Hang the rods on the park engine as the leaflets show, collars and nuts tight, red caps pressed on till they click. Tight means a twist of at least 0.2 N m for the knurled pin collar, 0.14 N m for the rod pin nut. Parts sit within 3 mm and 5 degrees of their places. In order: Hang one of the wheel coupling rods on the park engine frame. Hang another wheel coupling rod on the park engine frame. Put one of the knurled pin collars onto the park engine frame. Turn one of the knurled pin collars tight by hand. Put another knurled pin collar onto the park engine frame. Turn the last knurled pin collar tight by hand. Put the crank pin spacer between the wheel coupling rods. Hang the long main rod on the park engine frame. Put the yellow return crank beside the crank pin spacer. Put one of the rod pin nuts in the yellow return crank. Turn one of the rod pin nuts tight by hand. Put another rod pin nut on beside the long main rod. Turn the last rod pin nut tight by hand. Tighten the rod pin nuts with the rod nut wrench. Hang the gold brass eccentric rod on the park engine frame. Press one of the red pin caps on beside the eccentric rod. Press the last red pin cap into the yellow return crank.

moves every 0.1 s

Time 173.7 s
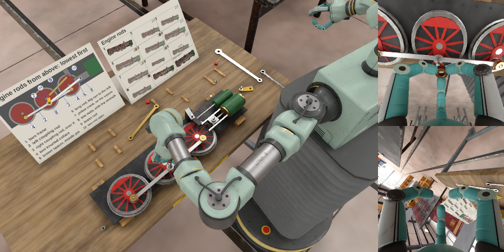C557 R636714533431558544457516411034t500475633i522513633m479512633e744676487 L483738367500600501518499598018t500518632i515493632m486492632e518674306

hold
hold
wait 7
Lm506504496
hold
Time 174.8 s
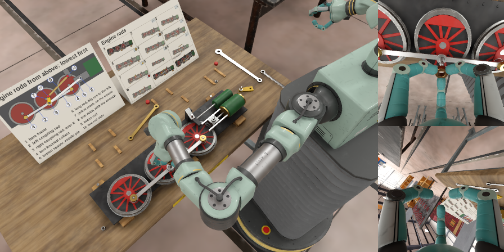C557 R636714533431558544457516411034t500475633i522513633m479512633e744676487 L483739366500600500518500598018t500518632i515493632m486492632e518674306

L501498501
hold
hold
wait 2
L500499500
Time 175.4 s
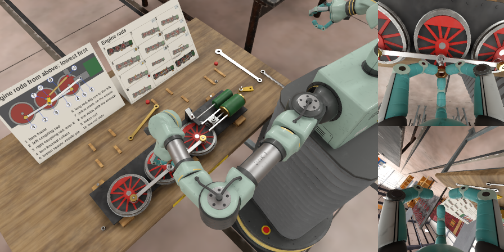C557 R636714533431558544457516411034t500475633i522513633m479512633e744676487 L483739367500600500518500598018t500518632i515493632m486493632e518674306

L499500501
L499502501
L500503501
L501505500
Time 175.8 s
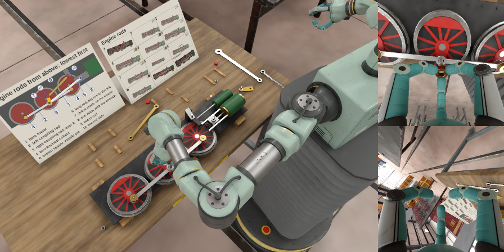C557 R636714533431558544457516411034t500475633i522513633m479512633e744676487 L482740367500600500518500598018t500518632i515493632m486493632e518674306

L501505499
L501506499
L501506499
L501506500
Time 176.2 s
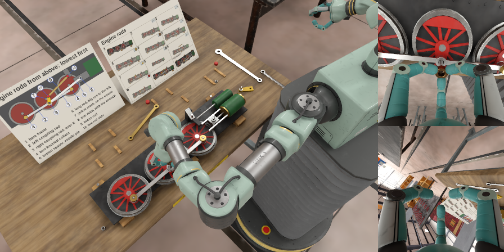C557 R636714533431558544457516411034t500475633i522513633m479512633e744676487 L482742367500600500518500598018t500518632i515493632m486493632e517674306

L501506500
L500505500
L500505499
L501506499
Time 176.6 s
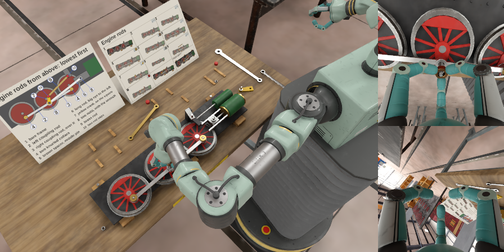C557 R636714533431558544457516411034t500475633i522513633m479512633e744676487 L482744367500600500518500598018t500518632i515493632m486493632e517674307

L501506499
L501507500
L501506500
L501506500
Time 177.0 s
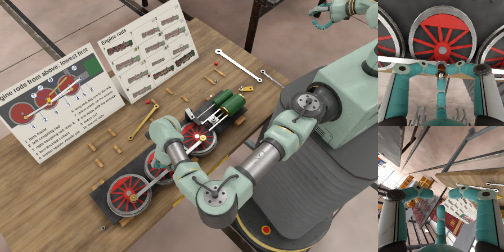C557 R636714533431558544457516411034t500475633i522513633m479512633e744676487 L482747367500600500518500598018t500518632i515492632m485493632e517675307

L501506500
L501506500
L501506500
L501506500
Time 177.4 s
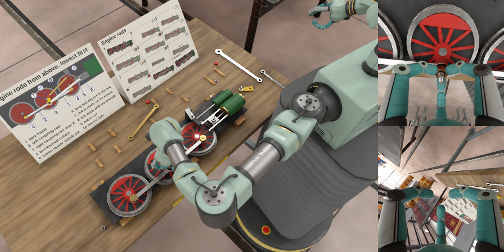C557 R636714533431558544457516411034t500475633i522513633m479512633e744676487 L482749367500600500518500598018t500518632i515492632m485492632e517675307

L501505500
L501503500
hold
L501500500
hold
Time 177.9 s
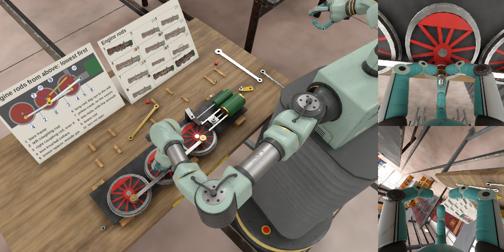C557 R636714533431558544457516411034t500475633i522513633m479512633e744676487 L482750367500600500518500598018t500518632i515492632m485492632e516675307

hold
Lt500498499i496503498m503502499
L501499500t500500501i499500500m501500500
Lt500502500i501499500m499499500
L501498500t500503500i503499500m498499500
Lt500504500i503499500m497499500
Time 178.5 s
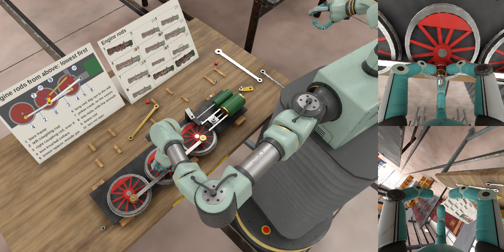C557 R636714533431558544457516411034t500475633i522513633m479512633e744676487 L482750367500600500518500598022t500520632i516491632m484491632e516675308

Lt500504500i506497500m495497500
Lt500503500m495497500
Li503498500m497498500
Li501499500
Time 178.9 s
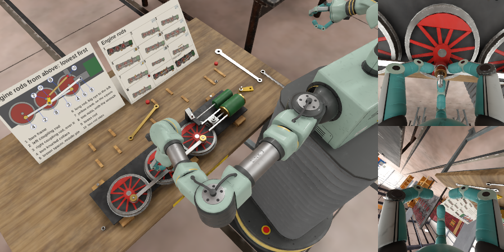C557 R636714533431558544457516411034t500475633i522513633m479512633e744676487 L482750367500600500518500598032t500524632i521488632m479488633e516675308

hold
hold
L500491499
L501483499e502501499
L501472501e502499497
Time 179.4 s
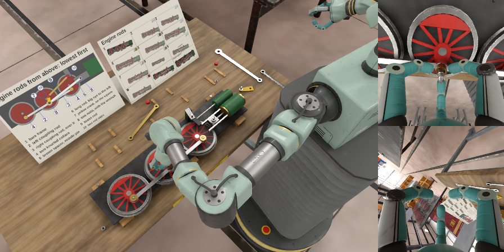C557 R636714533431558544457516411034t500475633i522513633m479512633e744676487 L482748367500600500518500598033t500524632i521488632m479488633e517675307

L503465504t500504500i503498500m497498500e501499498
L505456511503501501500t500506500i505497500m495497500
L508451520506502501500
L512450530510504501500m497498500
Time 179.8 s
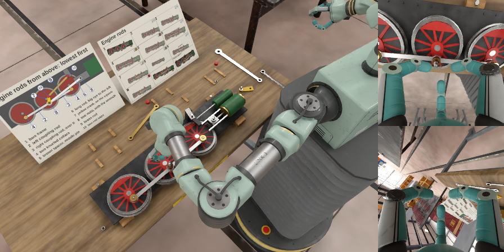C557 R636714533431558544457516411034t500475633i522513633m479512633e744676487 L484733371499600504519496598043t500529632i525486632m475486633e517674307

L516454539514505501500
L519461545517506502500
L521467550520506502500e494509507
L522474553521507503500e493511508
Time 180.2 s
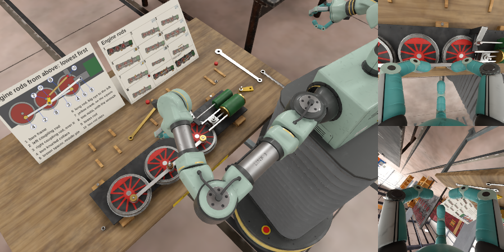C557 R636714533431558544457516411034t500475633i522513633m479512633e744676487 L489721387498597523526478594044t500530632i526485633m474485633e516675308

L524479555521507503500e491510510
L525484557521507504500e490507511
L526488557520507504500e488504515
L527492558518506504500
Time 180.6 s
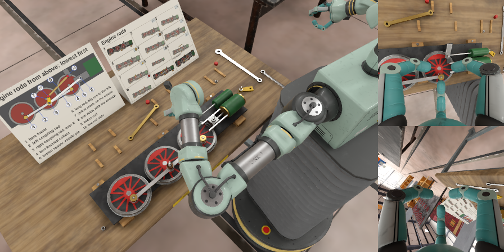C557 R636714533431558544457516411034t500475633i522513633m479512633e744676487 L497716406496590544534460585044t500530632i526485633m474485633e512678312

L528494558516506505500
L529497558514506505500
L529499558512507505500
L530501558509507505500
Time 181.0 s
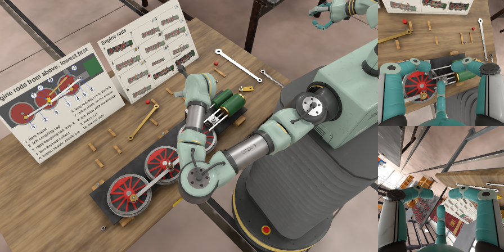C557 R636714533431558544457516411034t500475633i522513633m479512633e744676487 L506715426495582557542450576044t500530632i526485633m474485633e505675321

L530503558506506505500
L531504558503506505500
L531506558501506504500
L532508557498506504500e475483582
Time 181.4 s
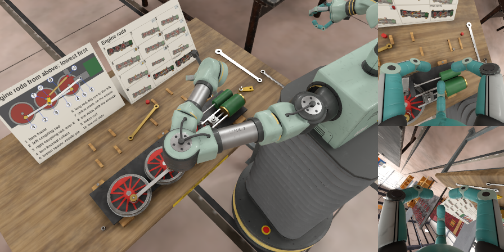C557 R636714533431558544457516411034t500475633i522513633m479512633e744676487 L514717443494580560549450571044t500530632i526485633m474485633e495671341

L532509557496506504500
L532510557493506505500
L532512556490506504500
L533514556487506504500
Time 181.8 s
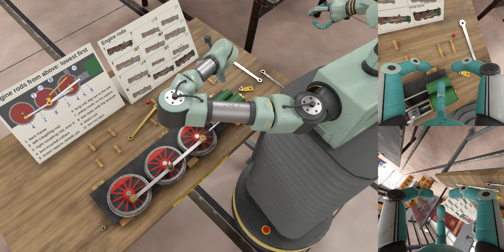C557 R636714533431558544457516411034t500475633i522513633m479512633e744676487 L526721464495585553557459571044t500530632i526485633m474485633e490665371

L533516555486506503500
L533518554484506503500
L533520553482506502500
L533522552481506502500
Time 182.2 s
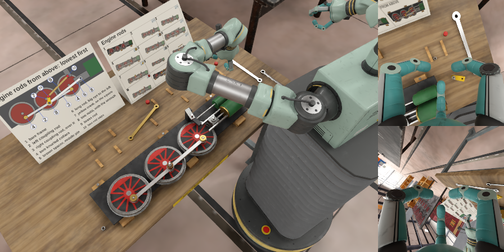C557 R636714533431558544457516411034t500475633i522513633m479512633e744676487 L536728482495593536563475574044t500530632i526485633m474485633e495662402

L533524551480506501500
L533527550480506501500
L532530548480506500500
L530535545481506500500
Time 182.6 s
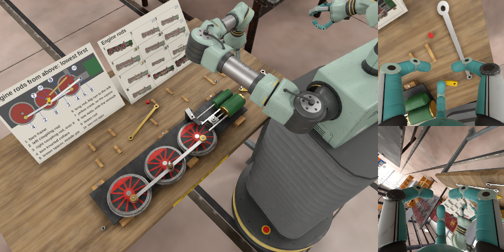C557 R636714534431558544457516411034t500475633i522513633m479512633e744676487 L547738498496599513568493573044t500530632i526485633m474485633e510663429

L528539541483505500500
L524543534487504500500
L518544526491503500500
L511538516495502500500
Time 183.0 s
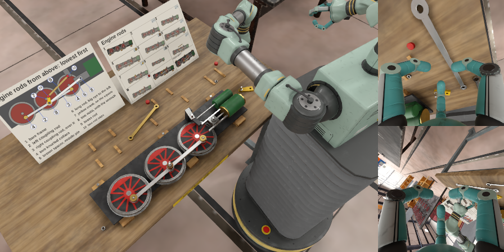C557 R636714534431558543457516411034t500475633i522513633m479512633e744676487 L554750508496600499571503570044t500530632i526485633m474485633e528672447

L506530508
L502518503
L501509500
hold
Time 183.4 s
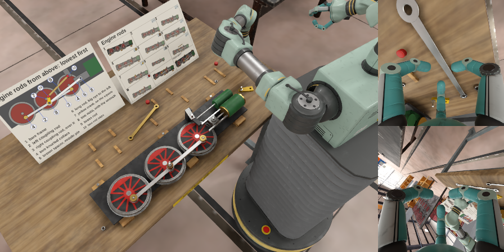C557 R636714533431557543457516411034t500475633i522513633m479512633e744676487 L556758511496600497572505569044t500530632i526485633m474485633e532678450

hold
hold
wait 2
L499498497
hold
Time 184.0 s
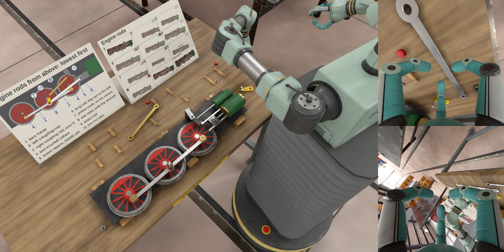C557 R636714533431558543457516411034t500475633i522513633m479512633e744676487 L556759511496600497572505569044t500530632i526485633m474485633e532678450

hold
L499499498
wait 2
L500507498
L500515497
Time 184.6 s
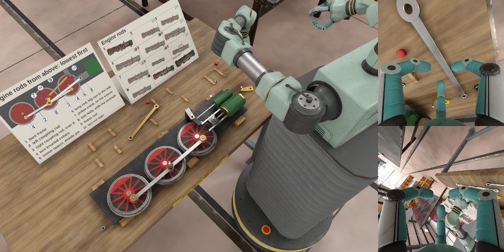C557 R636714533431558543457516411034t500475633i522513633m479512633e744676487 L555759511496600497572505570044t500530632i526485633m474485633e532678450

L501522497500501500500
L501522498
L500515498
L500508498
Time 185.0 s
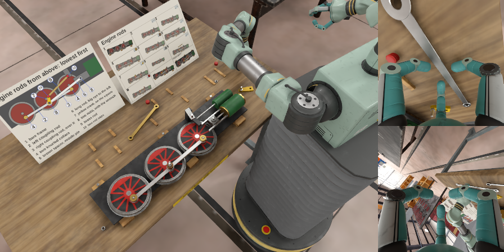C557 R636714533431558544457516411034t500475633i522513633m479512633e744676487 L556765510496600497572505569044t500530632i526485633m474485633e533683450

hold
hold
hold
Lt500498501i496502500m504502500
Lt500497501
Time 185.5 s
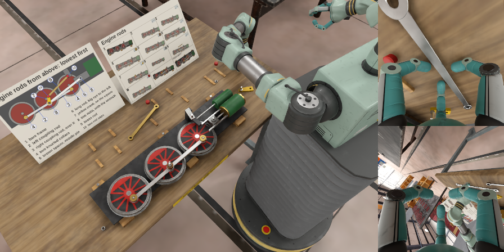C557 R636714533431557543457516411034t500475633i522513633m479512633e744676487 L556767510496600497572505569042t500529632i525486633m475486633e533683450

Lt500495500i496502500m504502500
Lt500495500i496502500m504502500
Lt500496500i496502500m504502500
Lt500497500i496502500m504503500
